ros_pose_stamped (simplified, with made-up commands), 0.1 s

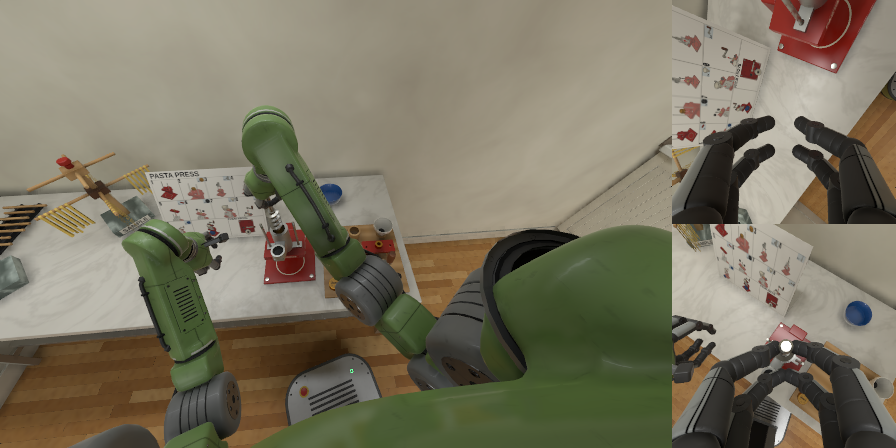R 539 5 413, 43 15 -89, 35 -94 1, 7, tips 18 -9 145, 18 14 146, -18 6 146, -18 -4 146. L 523 214 261, 45 2 -89, -89 -10 -45, 21, tips 18 19 147, 18 -18 146, -18 -18 146, -18 18 146. Base. Camera 103 -24 837, 56 -20 -81, -34 -94 0
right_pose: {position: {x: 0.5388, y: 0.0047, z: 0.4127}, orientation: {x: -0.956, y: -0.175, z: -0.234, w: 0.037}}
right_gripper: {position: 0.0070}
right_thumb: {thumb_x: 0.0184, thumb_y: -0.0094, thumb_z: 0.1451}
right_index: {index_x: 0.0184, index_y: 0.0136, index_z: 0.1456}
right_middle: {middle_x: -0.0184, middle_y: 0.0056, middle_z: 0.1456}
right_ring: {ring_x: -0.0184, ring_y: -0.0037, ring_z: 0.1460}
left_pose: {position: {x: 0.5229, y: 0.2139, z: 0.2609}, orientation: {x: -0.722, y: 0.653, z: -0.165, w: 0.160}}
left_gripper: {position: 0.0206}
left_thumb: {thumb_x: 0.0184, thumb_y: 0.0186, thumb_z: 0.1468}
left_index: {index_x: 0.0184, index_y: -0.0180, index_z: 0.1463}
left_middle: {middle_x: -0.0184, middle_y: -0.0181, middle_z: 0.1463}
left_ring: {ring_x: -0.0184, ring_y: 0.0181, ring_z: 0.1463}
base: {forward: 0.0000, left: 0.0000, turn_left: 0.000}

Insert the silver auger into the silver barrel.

right_pose: {position: {x: 0.5385, y: 0.0056, z: 0.4067}, orientation: {x: -0.955, y: -0.175, z: -0.237, w: 0.038}}
right_gripper: {position: 0.0000}
right_thumb: {thumb_x: 0.0185, thumb_y: 0.0156, thumb_z: 0.1302}
right_index: {index_x: 0.0184, index_y: -0.0233, index_z: 0.1226}
right_middle: {middle_x: -0.0184, middle_y: -0.0288, middle_z: 0.1212}
right_ring: {ring_x: -0.0184, ring_y: 0.0328, ring_z: 0.1195}
left_pose: {position: {x: 0.5225, y: 0.2139, z: 0.2610}, orientation: {x: -0.721, y: 0.653, z: -0.165, w: 0.160}}
left_gripper: {position: 0.0210}
left_thumb: {thumb_x: 0.0184, thumb_y: 0.0180, thumb_z: 0.1468}
left_index: {index_x: 0.0184, index_y: -0.0184, index_z: 0.1464}
left_middle: {middle_x: -0.0184, middle_y: -0.0185, middle_z: 0.1464}
left_ring: {ring_x: -0.0184, ring_y: 0.0184, ring_z: 0.1464}
base: {forward: 0.0001, left: -0.0001, turn_left: 0.000}
